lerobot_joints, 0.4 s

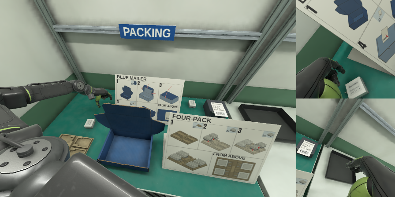R joints 83 70 -47 100 76 -93 25, 484 -389 387, 0 0 -100, 100 0 0, 96, tips 15 -12 123, 21 106 124, 4 106 125, -13 107 122, -28 104 102. L joints 66 91 -92 89 110 -30 -29, 414 530 81, -1 1 -100, -97 24 1, 53, tips 15 0 124, 15 -93 125, 6 -43 75, -10 -41 66, -21 -39 60. Torso joints 455. Base. Camera 95 37 627, 63 32 -71, 45 -89 0
{"right_j1.pos": 82.8, "right_j2.pos": 69.5, "right_j3.pos": -47.4, "right_j4.pos": 100.5, "right_j5.pos": 76.1, "right_j6.pos": -92.7, "right_j7.pos": 25.1, "right_grip.pos": 100, "right_thumb_x.pos": 14.9, "right_thumb_y.pos": -12.0, "right_thumb_z.pos": 123.1, "right_index_x.pos": 21.1, "right_index_y.pos": 105.6, "right_index_z.pos": 124.2, "right_middle_x.pos": 3.9, "right_middle_y.pos": 106.3, "right_middle_z.pos": 125.3, "right_ring_x.pos": -12.6, "right_ring_y.pos": 106.7, "right_ring_z.pos": 121.6, "right_little_x.pos": -28.1, "right_little_y.pos": 104.4, "right_little_z.pos": 102.2, "left_j1.pos": 65.8, "left_j2.pos": 90.7, "left_j3.pos": -91.9, "left_j4.pos": 88.7, "left_j5.pos": 109.5, "left_j6.pos": -29.8, "left_j7.pos": -29.4, "left_grip.pos": 55, "left_thumb_x.pos": 15.0, "left_thumb_y.pos": 0.0, "left_thumb_z.pos": 124.2, "left_index_x.pos": 15.0, "left_index_y.pos": -93.1, "left_index_z.pos": 125.4, "left_middle_x.pos": 6.2, "left_middle_y.pos": -43.2, "left_middle_z.pos": 74.6, "left_ring_x.pos": -9.6, "left_ring_y.pos": -40.6, "left_ring_z.pos": 65.9, "left_little_x.pos": -21.0, "left_little_y.pos": -39.3, "left_little_z.pos": 59.6, "t1.pos": 455.3, "forward.pos": 0.0, "left.pos": 0.0, "turn_left.pos": 0.0}

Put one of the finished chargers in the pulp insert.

{"right_j1.pos": 82.8, "right_j2.pos": 69.6, "right_j3.pos": -47.4, "right_j4.pos": 100.6, "right_j5.pos": 76.2, "right_j6.pos": -92.8, "right_j7.pos": 25.1, "right_grip.pos": 100, "right_thumb_x.pos": 14.9, "right_thumb_y.pos": -12.0, "right_thumb_z.pos": 123.1, "right_index_x.pos": 21.1, "right_index_y.pos": 105.6, "right_index_z.pos": 124.3, "right_middle_x.pos": 3.9, "right_middle_y.pos": 106.3, "right_middle_z.pos": 125.3, "right_ring_x.pos": -12.6, "right_ring_y.pos": 106.7, "right_ring_z.pos": 121.6, "right_little_x.pos": -28.2, "right_little_y.pos": 104.3, "right_little_z.pos": 102.2, "left_j1.pos": 65.4, "left_j2.pos": 88.1, "left_j3.pos": -91.9, "left_j4.pos": 84.3, "left_j5.pos": 115.7, "left_j6.pos": -31.1, "left_j7.pos": -37.9, "left_grip.pos": 55, "left_thumb_x.pos": 14.9, "left_thumb_y.pos": -0.1, "left_thumb_z.pos": 124.2, "left_index_x.pos": 15.1, "left_index_y.pos": -93.1, "left_index_z.pos": 125.3, "left_middle_x.pos": 6.2, "left_middle_y.pos": -43.5, "left_middle_z.pos": 74.2, "left_ring_x.pos": -9.6, "left_ring_y.pos": -40.6, "left_ring_z.pos": 66.0, "left_little_x.pos": -20.8, "left_little_y.pos": -39.3, "left_little_z.pos": 59.6, "t1.pos": 455.3, "forward.pos": 0.1, "left.pos": 0.1, "turn_left.pos": 0.0}
